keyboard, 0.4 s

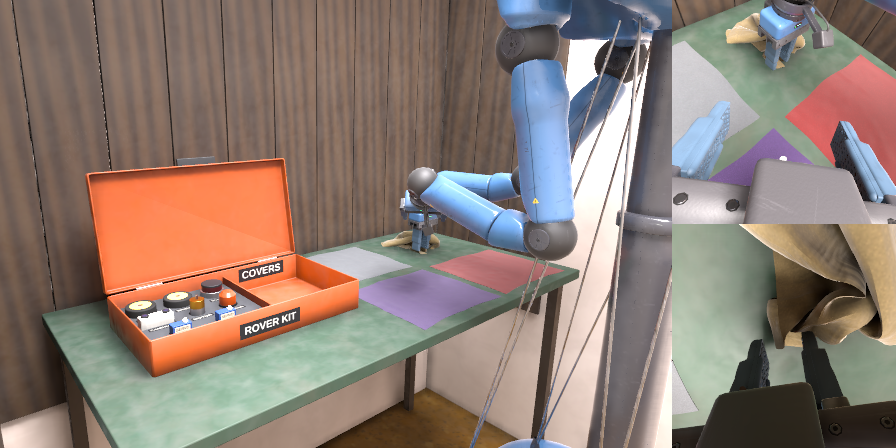R 287 462 1581, -4 100 6, 77 0 64, 32. L 249 301 1337, 19 53 83, 98 0 -22, 94. Base. Camera 492, 0 24 97, 100 -1 0

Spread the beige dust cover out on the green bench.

R> d1 f15
